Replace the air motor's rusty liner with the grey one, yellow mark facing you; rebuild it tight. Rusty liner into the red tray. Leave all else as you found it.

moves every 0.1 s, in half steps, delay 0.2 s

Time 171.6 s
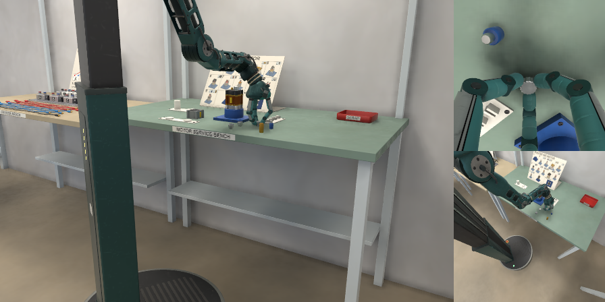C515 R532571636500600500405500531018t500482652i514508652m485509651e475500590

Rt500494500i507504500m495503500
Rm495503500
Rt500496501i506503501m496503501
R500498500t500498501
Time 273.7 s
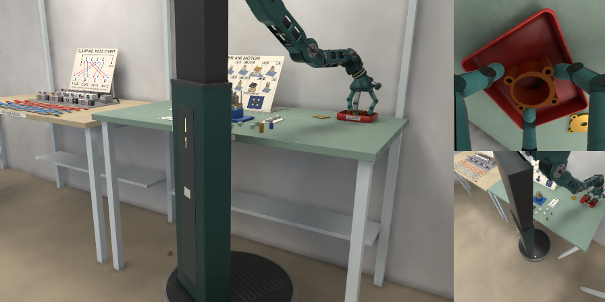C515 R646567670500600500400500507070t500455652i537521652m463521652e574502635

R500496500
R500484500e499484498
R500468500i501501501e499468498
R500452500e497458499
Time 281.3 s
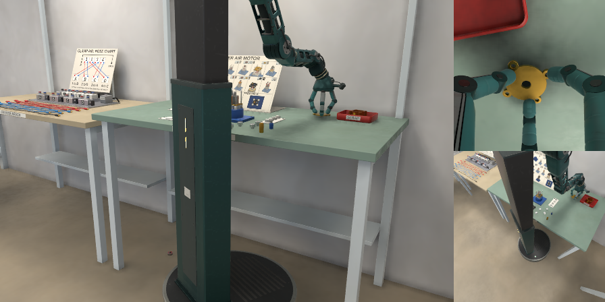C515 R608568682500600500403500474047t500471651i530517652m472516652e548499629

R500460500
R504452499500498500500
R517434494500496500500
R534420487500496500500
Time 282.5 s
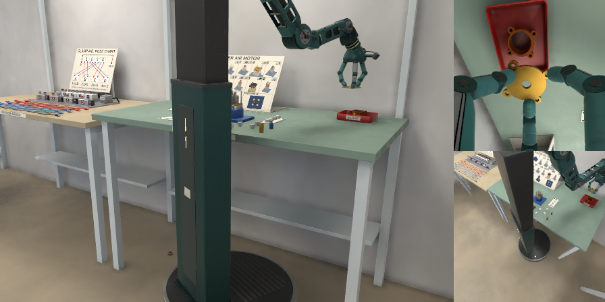C515 R639536671500600500405500468047t500471651i530517652m472516652e566489630

R511494496
R504496499501498497500
hold
hold
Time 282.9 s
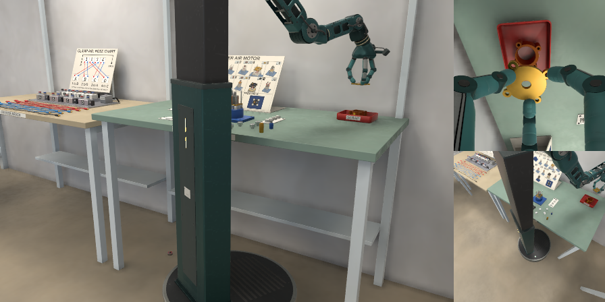C515 R645533669499600500406499465047t500471651i530517652m472516652e572484629

hold
R500508500e501506502
R501524502e501522502
R498540501e501538502
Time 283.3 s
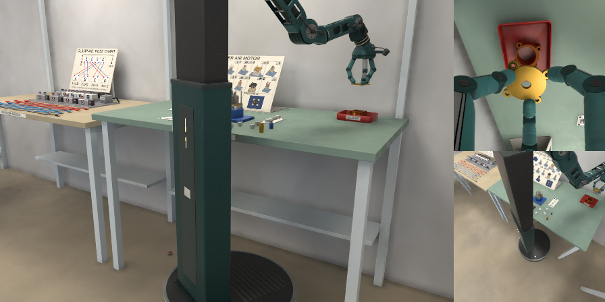C515 R645533669500600500407500464047t500471651i530517652m472516652e572485629

R500550500e500544500
R500550500e500542500
R500544500e501540502
R500538500e501540502
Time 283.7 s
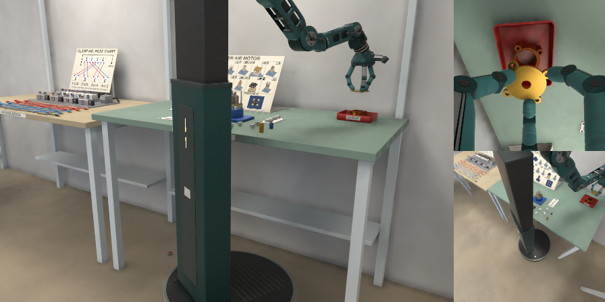C515 R645542669500600500407500464047t500471651i530517652m472516652e572491629

R500538500e501542502
R500540500e501542502
R500538500e500542500
R500530500e503540501
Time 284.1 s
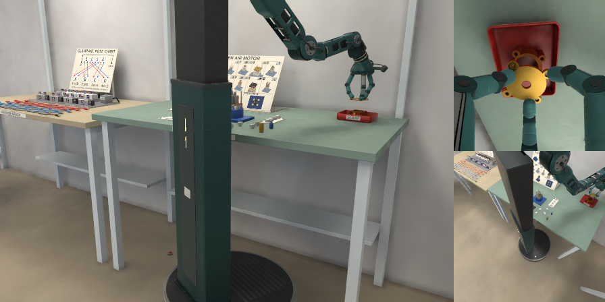C515 R645551669500600500407500464047t500471651i530517652m472516652e572500629

Re503526501
hold
R500496500500500500500
hold
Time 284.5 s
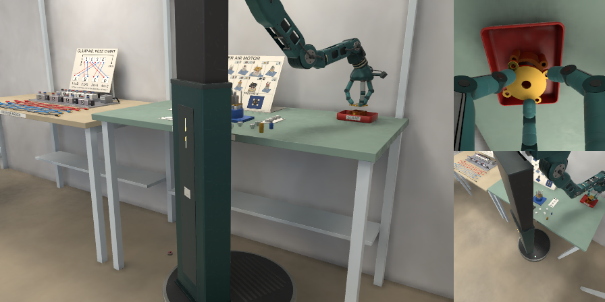C515 R645556669500600500407500464047t500471651i530517652m472516652e572507629

hold
R498514501
R498526501
R498532501
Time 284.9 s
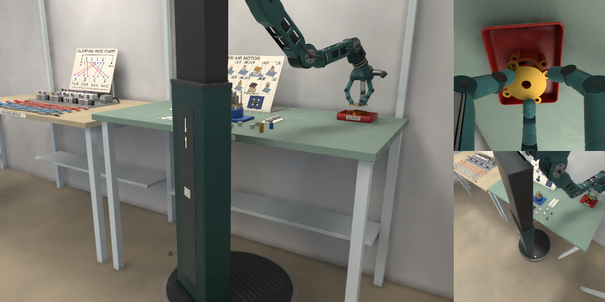C515 R645556669500600500407500464047t500471651i530517652m472516652e572507629

R500526500
R500518500t500499500i493496498m505497498
R500510500t500491501i502501500m496502500
Rt500485501i508505500m490506500
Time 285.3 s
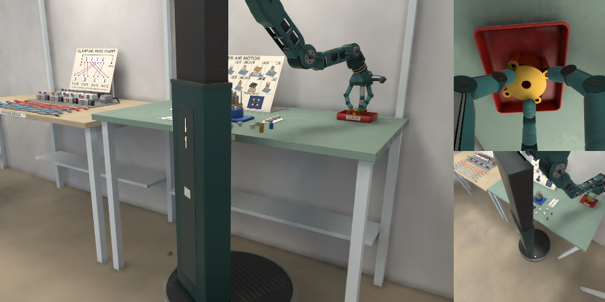C515 R645562669500600500407500464047t500471651i530517652m472516652e572507629

Rt500485501i509505500m489507501
Rt500492500i510506500
Ri504502500
R499498498t500498500i502501500m498501500
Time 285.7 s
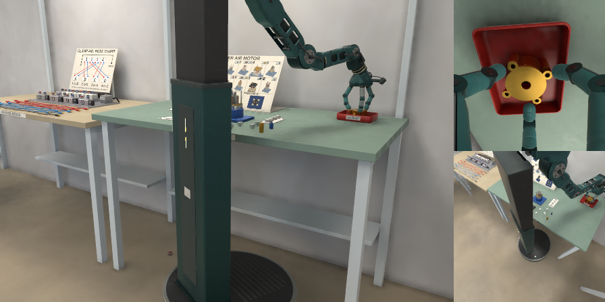C515 R645562669500600500407500464070t500456652i537521652m463521652e571508629

R499484498500502500500
R499468498500506500500
R500438494500514500500
R498420482500520500500t500497500i503502500m497502500
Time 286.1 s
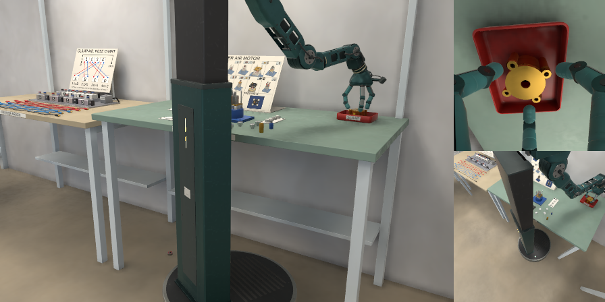C515 R645561669500600500406500465075t500454652i540523652m460523653e571508629

R495428441500524500500t500492500i507504500m493504500
R491454398498526501500t500487500i512507500m488507500
R487478372499528503500t500484500i514508500m486508500
R487488365499528503500t500483500i515509500m485509500
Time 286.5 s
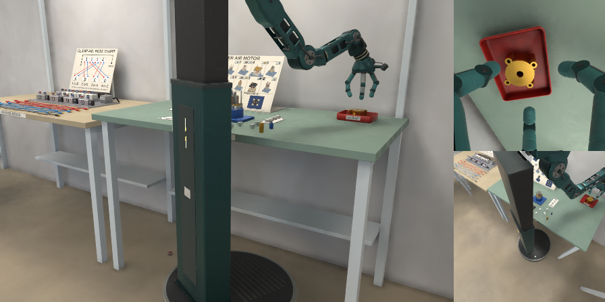C515 R644547661501600500402501479086t500448652i544526652m456526653e571508628

R486492363499528503500t500483500i515509500m485509500
R486492363498528501500t500485500i516509500m485509499
R483492367498528501500t500488500i512507500m488507499
R480492365499528503500t500492500
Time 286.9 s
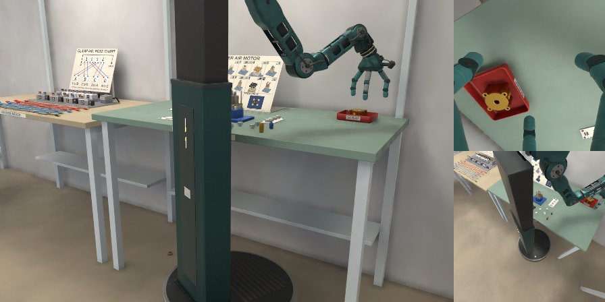C515 R641544634500600500400500498131t500426653i564537653m436537653e568515616

R476490367499528503500
R473490368498530501500t500499500
R470490371498532501500
R465490370500532500500
